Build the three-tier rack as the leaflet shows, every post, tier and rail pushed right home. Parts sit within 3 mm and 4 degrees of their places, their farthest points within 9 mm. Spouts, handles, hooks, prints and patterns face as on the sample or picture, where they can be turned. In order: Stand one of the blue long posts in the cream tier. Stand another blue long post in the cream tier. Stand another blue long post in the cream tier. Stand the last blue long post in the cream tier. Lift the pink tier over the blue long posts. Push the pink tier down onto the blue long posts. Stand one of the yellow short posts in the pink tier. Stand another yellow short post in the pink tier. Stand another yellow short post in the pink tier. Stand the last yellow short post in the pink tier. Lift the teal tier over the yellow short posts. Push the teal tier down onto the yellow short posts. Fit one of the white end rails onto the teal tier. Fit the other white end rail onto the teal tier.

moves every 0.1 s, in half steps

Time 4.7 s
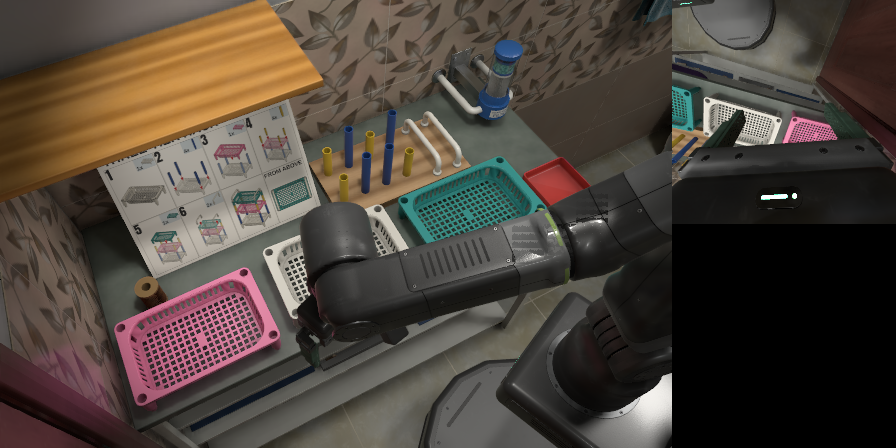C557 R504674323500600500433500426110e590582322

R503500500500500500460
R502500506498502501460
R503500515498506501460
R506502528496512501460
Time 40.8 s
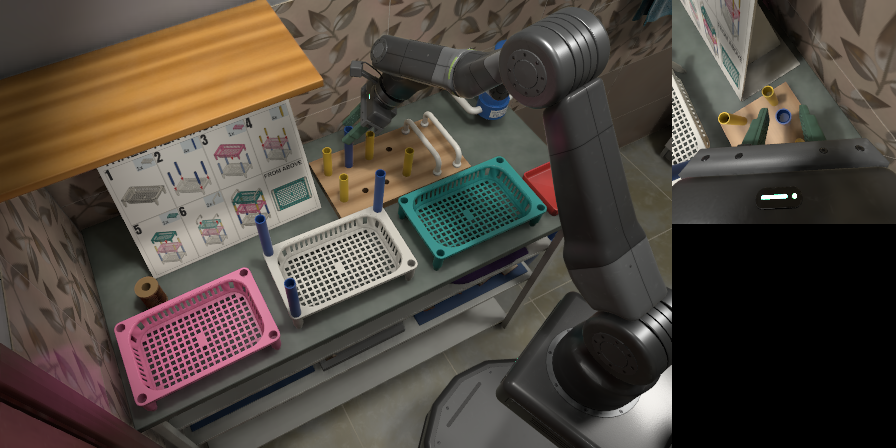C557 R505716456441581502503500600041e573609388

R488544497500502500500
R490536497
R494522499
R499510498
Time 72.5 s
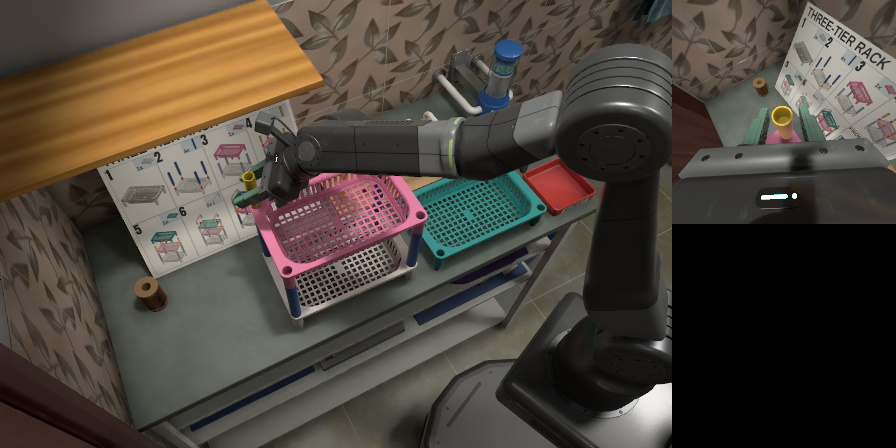C557 R460678389424564506508500600041e572590344

R507486500
R513474498
R522462499
R533458498
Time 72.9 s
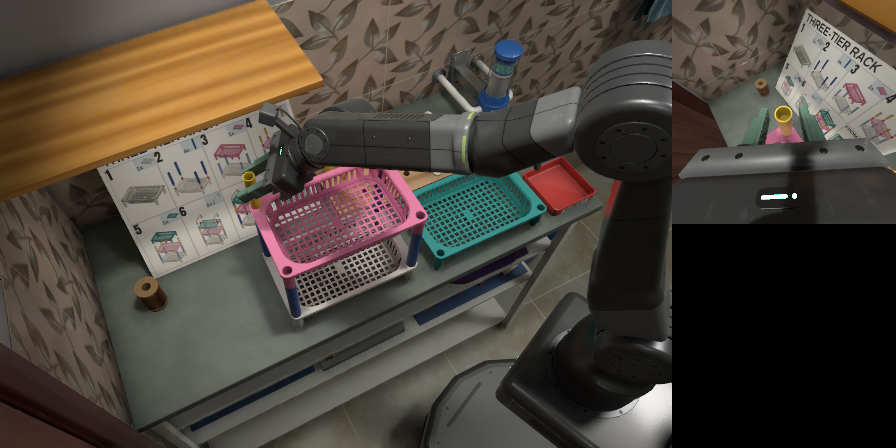C557 R463673389424564506508500600041e576588342

R553468501500506500500
R574484506499512498500
R589502520498514497500
R596518537496516495500
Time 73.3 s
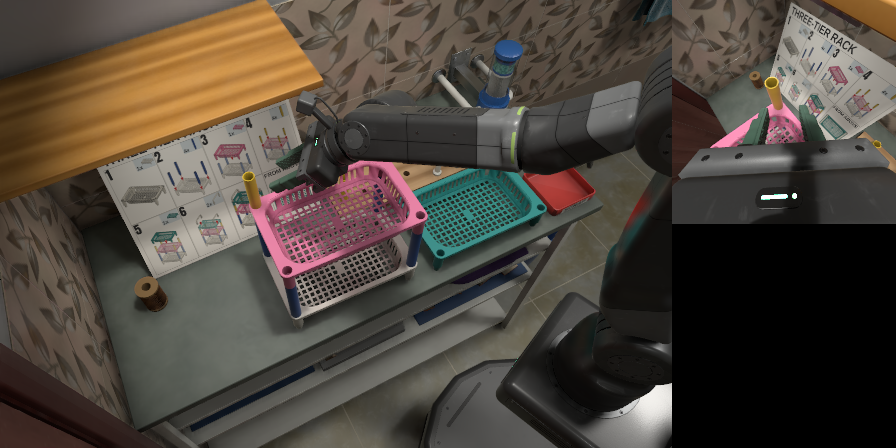C557 R479671392425566512516501599041e587584339

R588526557496518495500
R577530572498518494500
R564530585498516494500
R554530592498514494500
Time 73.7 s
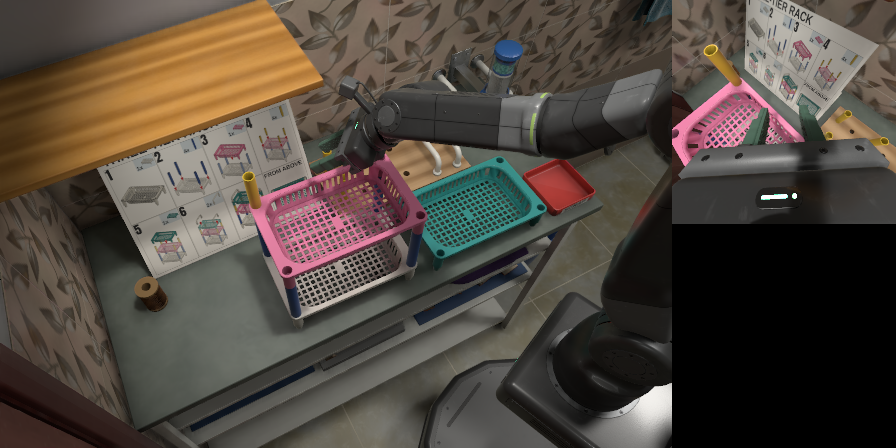C557 R495677408430569519529502596041e591583342

R548532594498514494500
R545536593500512493500
R544540591501512494500
R545544589499512496500
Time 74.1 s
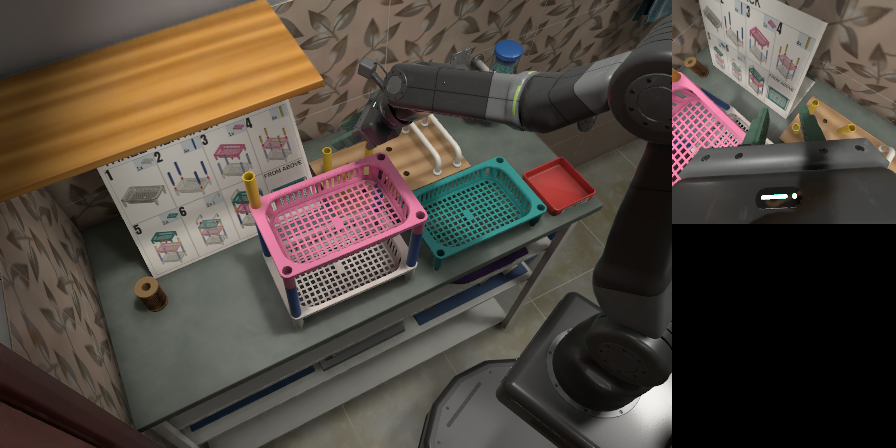C557 R504685428435572525537501593041e588586352

R547550585498512494500
R547556582500514493500
R545560579500512493500
R542562575498510494500
